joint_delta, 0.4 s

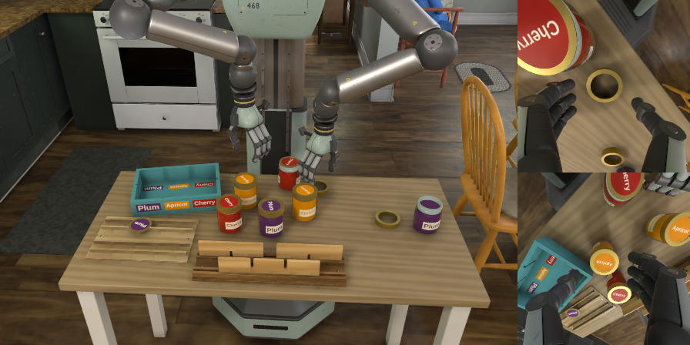R joints 86 19 -115 126 -69 -21 138, 329 -61 984, 4 4 -100, 56 83 6, 71, tips 0 -45 145, 23 44 147, 0 44 147, -23 44 146. L joints 67 36 -122 123 -56 -41 122, 263 157 869, 2 -3 -100, -68 74 -3, 84, tips 0 52 145, 23 -50 146, 0 -50 147, -23 -50 146. Torso joints 912. Base. Camera 1536 79 1703, -83 -8 -55, -8 100 -2

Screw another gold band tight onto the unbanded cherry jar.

R500500500500500500500501t500500500i500500500m500500500 L477495496469530493466501t500500500i500500500m500500500r500500500 B500500500
